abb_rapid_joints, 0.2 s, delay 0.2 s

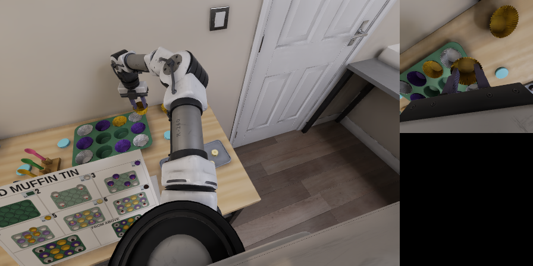R joints 18 104 -121 61 -61 72 -134, 890 86 116, 0 -1 -100, -20 -98 0, 35. Torso joints 684. Base. Head -16 52. Camera 242 -21 669, 59 -17 -79, -28 -96 0
MoveAbsJ [18.3,104.5,-120.9,61.3,-61.5,71.6,-134.1], vmax, fine, tool0;
g_MoveTo 34.7;
Set_torso [684.4];
Set_base [0.0,0.0,0.0];
Set_head [-16.1,52.0];

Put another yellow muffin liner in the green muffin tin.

MoveAbsJ [11.8,105.3,-122.0,66.4,-61.5,68.9,-123.6], vmax, fine, tool0;
g_MoveTo 36.1;
